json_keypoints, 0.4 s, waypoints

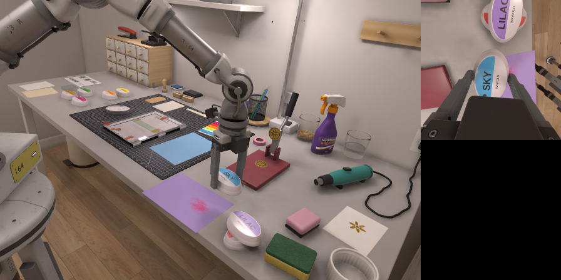R 588 64 92, 0 0 -100, -87 -49 0, 64. Camera 499 -523 504, 6 89 -46, 100 -3 7
{"arm": {"points": [587.9, 64.3, 211.9, 625.1, 84.9, 92.0, 551.9, 43.7, 91.7]}}

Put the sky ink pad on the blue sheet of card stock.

{"arm": {"points": [538.2, 205.7, 205.1, 571.6, 224.5, 85.3, 505.4, 187.2, 85.0]}}
